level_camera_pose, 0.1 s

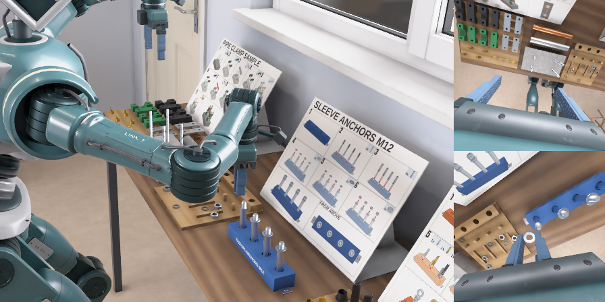R 53 659 1216, -1 100 0, 15 0 -99, 22. L -188 459 1645, 0 100 0, 40 0 -92, 110. Base. Camera 1547, 1 42 91, 100 -4 0
R513665554499600500515500401022 L453615661500600500540500408110 B500500500

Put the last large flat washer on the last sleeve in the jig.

R518665550499600499515500401000
